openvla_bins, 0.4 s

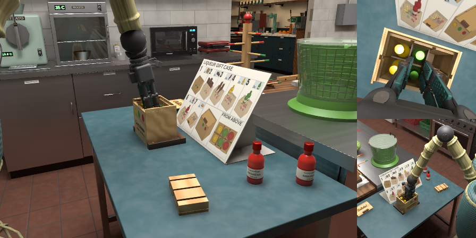R -102 -58 1053, 21 89 40, 40 30 -87, 27. Base. Camera 417, -2 -95 -32

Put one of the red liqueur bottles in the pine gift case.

144 104 102 127 115 124 70 128 128 128
